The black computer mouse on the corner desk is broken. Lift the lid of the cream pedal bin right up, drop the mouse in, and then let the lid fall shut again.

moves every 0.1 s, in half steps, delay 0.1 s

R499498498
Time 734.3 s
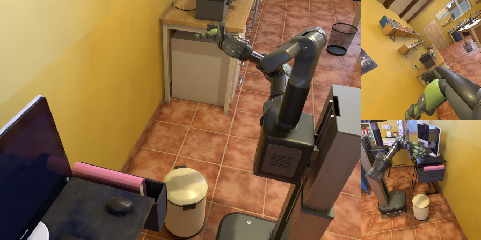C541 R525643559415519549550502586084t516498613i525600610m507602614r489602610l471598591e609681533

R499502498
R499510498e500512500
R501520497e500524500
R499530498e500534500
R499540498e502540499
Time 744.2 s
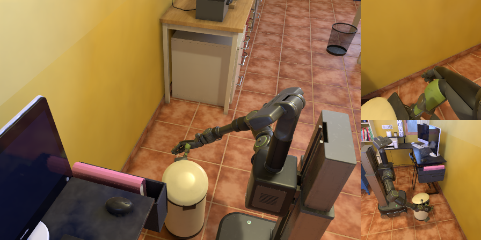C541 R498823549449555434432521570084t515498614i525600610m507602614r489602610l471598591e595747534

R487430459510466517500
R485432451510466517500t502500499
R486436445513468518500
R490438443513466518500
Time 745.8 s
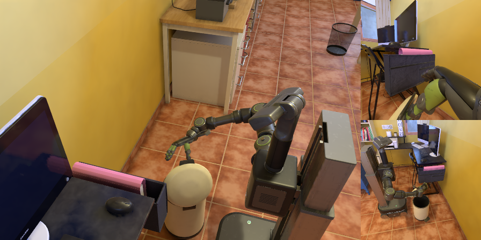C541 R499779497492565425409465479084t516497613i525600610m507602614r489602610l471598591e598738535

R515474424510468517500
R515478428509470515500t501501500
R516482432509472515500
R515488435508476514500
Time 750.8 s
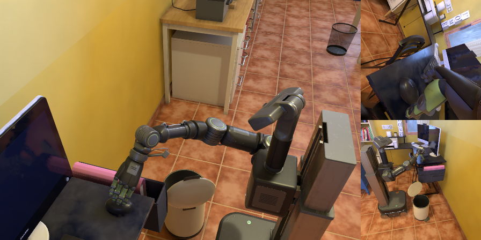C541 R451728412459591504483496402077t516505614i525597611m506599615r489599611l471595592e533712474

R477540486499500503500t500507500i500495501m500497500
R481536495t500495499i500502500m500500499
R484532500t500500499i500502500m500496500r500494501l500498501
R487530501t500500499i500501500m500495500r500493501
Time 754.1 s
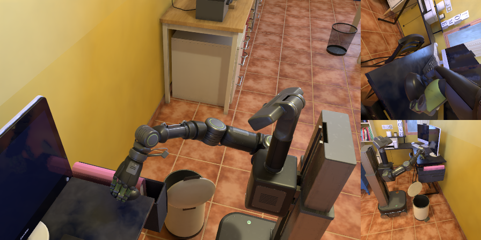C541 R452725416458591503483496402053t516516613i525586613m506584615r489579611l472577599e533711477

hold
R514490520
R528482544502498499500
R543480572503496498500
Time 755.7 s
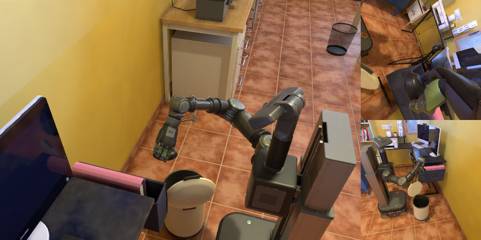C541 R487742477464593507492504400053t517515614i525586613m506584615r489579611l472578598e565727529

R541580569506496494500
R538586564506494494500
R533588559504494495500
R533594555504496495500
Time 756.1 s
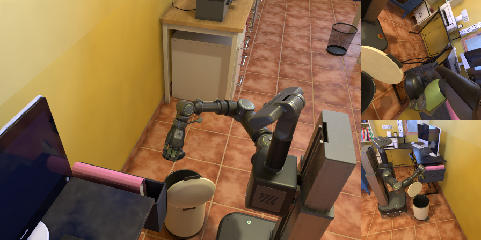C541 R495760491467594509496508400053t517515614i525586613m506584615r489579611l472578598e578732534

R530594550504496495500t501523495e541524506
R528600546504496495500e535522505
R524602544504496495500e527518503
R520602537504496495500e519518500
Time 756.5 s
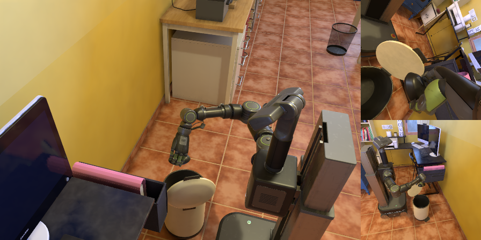C541 R500781502470595510499510401053t516515613i525586613m506584615r489579611l472578598e586736535

R519606533504496495500
R516608528505496497500
R514608524503496498500
R511610519503498498500
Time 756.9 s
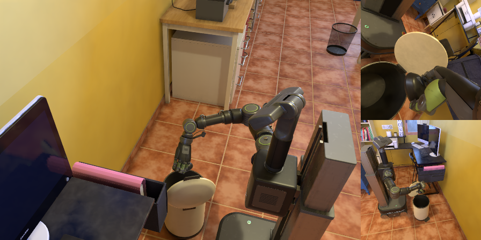C541 R504804508472595511503513401053t516516613i525586613m506584615r489579611l472578598e586740535

R509610515
R506604510
R504594507t502517497i499491501m500494499e482538490
R502576503t501506500i500497501m500498500l500501500
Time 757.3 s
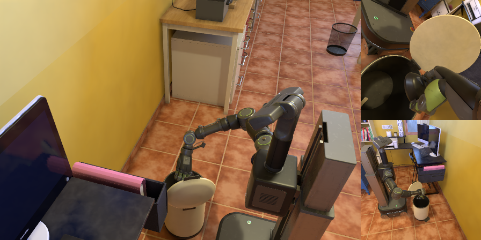C541 R505827511473595512503513401054t516515613i525586613m506584615r489579611l472578598e582747533

R503556501t500499500i500501500m500501500r500501500
R500526500t500499500i500502500r500502500
R503508501t500499500i500502500m500502500r500503500l500502500
Rt500495500i500504499m500505500r500509500l500507498
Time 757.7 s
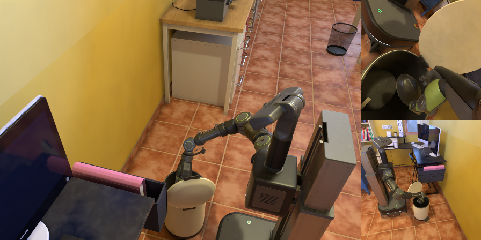C541 R505834511472595512503514401056t516514614i525588613m506585615r489581611l472579598e580750532

Rt500490500i500509498m500510500r500512500l500512496
R499498498t500490500i500509498m500510500r500511500l499514495
Ri500505499
Ri500501500r500503500
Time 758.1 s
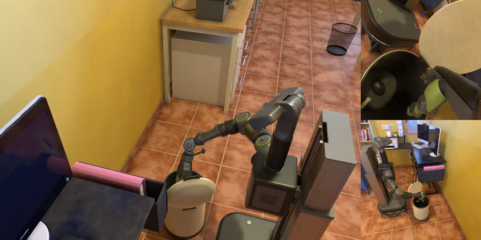C541 R505834511472595512503514401076t516504614i525596611m506595615r489594612l471592594e580750532

Rr500503500
R501494497500498500500t501496500i500503499m500505500r500507499l500503498
R501474497t501495500i500504499m500506500r500507498l500504498
R500450496498496501500
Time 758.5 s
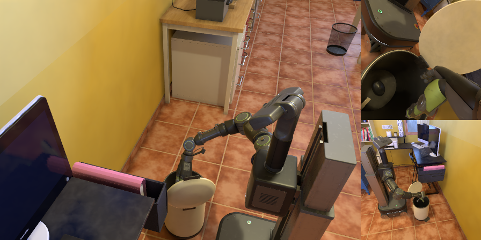C541 R505833511472595512504513401084t516500614i525598610m507600615r489600611l471595592e581749532

R501424495498494501500
R502406492496492500500
R503394489496490500500
R501390486496490500500
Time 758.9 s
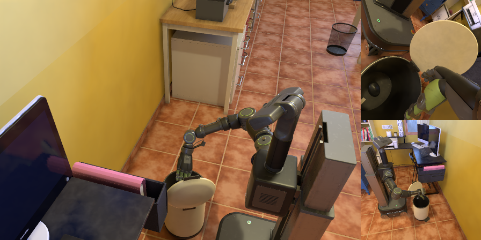C541 R506814509471595508509511401084t516498614i525600610m507602615r489602610l471598591e585743534

R501392483496490500500
R500392481494488501500
R503394477494486501500e505486501
R503394473495486503500e498488501
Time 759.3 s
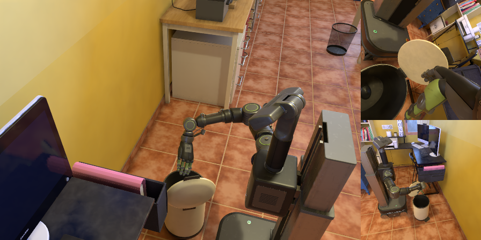C541 R506791506469595502517508402084t516498614i525600610m507602615r489602610l471598591e587738535

R503398466494486501500e496488500
R502400457492482502500
R505414441492478502500
R506432429492478502500
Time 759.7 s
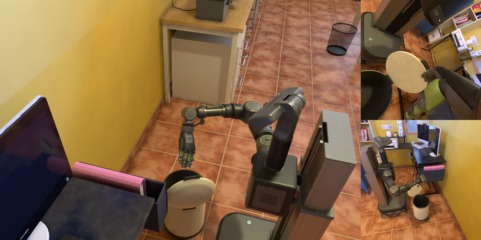C541 R507771496467594493530503405084t516498614i525600610m507602615r489602610l471598591e585735535

R510464422494486501500
R514494422
R515520431
R510532443
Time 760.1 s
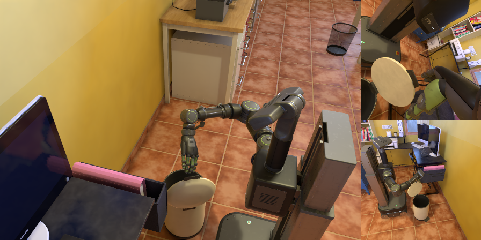C541 R509768481467594489536502407084t516498614i525600610m507602615r489602610l471598591e582734535

R508542463
R504544484
R499538510
R493528532
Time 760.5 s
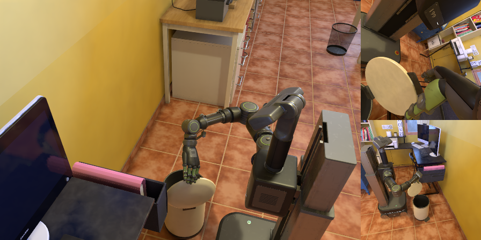C541 R510777477467594489536501407084t516498614i525600610m507602615r489602610l471598591e582736535

R489514548e510508501
R488502558e507506500
R486498571e507504500
R484500579
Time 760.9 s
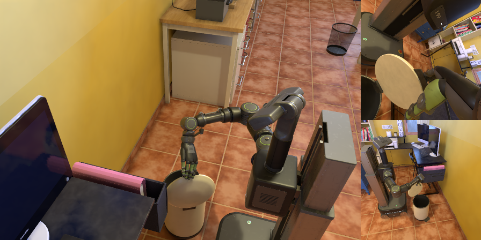C541 R508779489467594488536501407084t516498614i525601610m507602615r489602610l471598591e584737535

R483506585
R483510585
R484516582
R485522576
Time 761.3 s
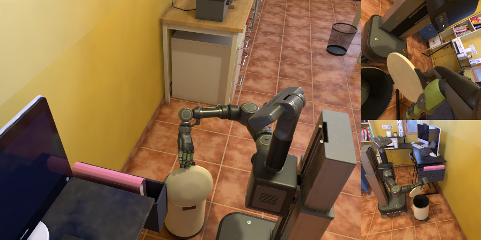C541 R504781507467594488536500407084t516498614i525601610m507602615r489602610l471598591e582737535

R487522561
R492516545
R494508522
hold
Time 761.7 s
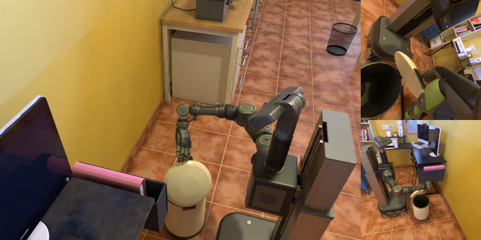C541 R502785517467594488536501407084t516498614i525600610m507602615r489602610l471598591e579738534

hold
R502498499
hold
hold
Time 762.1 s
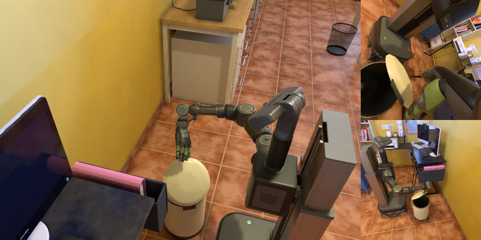C541 R502785517467594489536501407084t516498614i525600610m507602615r489602610l471598591e579738534

R501496497
R504480495
R512462493
R525448487
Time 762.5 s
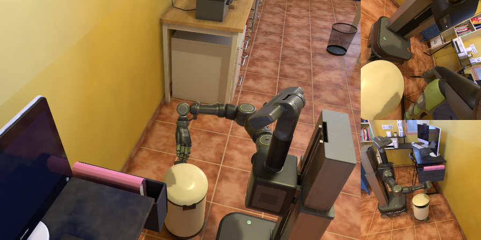C541 R503781517467594489536501407084t516498614i525600610m507602615r489602610l471598591e580737534

R535442481
R544446476
R546456475
R541466478
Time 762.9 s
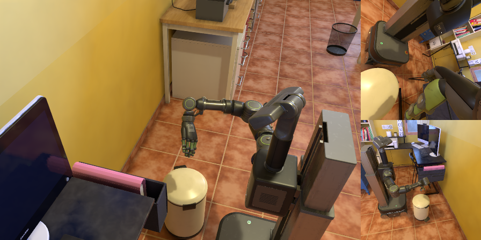C541 R512770513467594489535502407084t516498614i525600610m507602615r489602610l471598591e589734536

R530476484
R515486491
hold
hold
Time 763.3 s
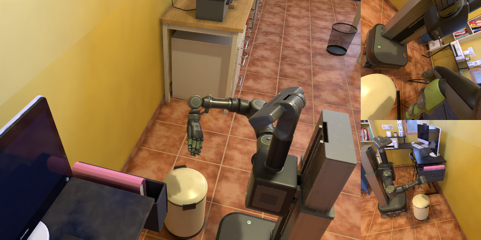C541 R516767511467594489536501407084t516498614i525600610m507602615r489602610l471598591e593733536

hold
hold
hold
hold
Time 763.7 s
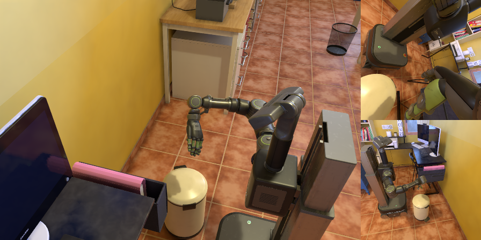C541 R516767511467594489536501407084t516498614i525600610m507602615r489602610l471598591e593733536

hold
hold
hold
hold
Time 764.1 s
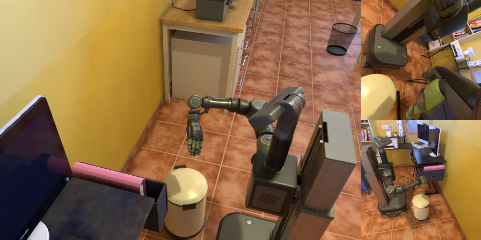C541 R516767511467594489536501407084t516498614i525600610m507602615r489602610l471598591e593733536

done
